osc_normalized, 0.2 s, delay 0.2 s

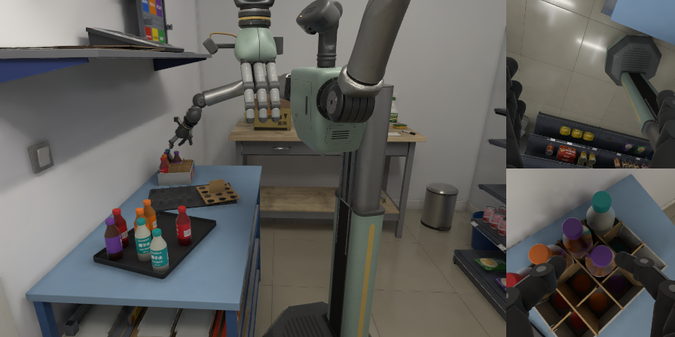R 617 -683 190, 46 -46 -76, -70 -71 1, 46, tips 0 -33 145, 23 94 136, 0 31 147, -23 94 136. L 385 455 542, 0 0 -100, 0 -100 0, 126, tips 0 76 145, 23 -74 147, 0 -74 147, -23 -74 147. Base. Camera 504 1093 636, -16 -93 -32, -98 18 -1

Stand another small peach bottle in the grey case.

[0.040, 0.348, 0.002, -0.001, -0.001, 0.145, 0.22, 0.000, 0.000, 0.000, 0.000, 0.007, -0.003, 0.000, 0.000, 0.000, 0.000, 0.010, -0.010, 0.000, 0.000, 0.000, 0.000, 0.000, 0.000, -1.00, 0.000, 0.000, 0.000, 0.000, 0.000, 0.000, 0.000, 0.000, 0.000, 0.000, 0.000, 0.000, 0.000, 0.000, 0.000]
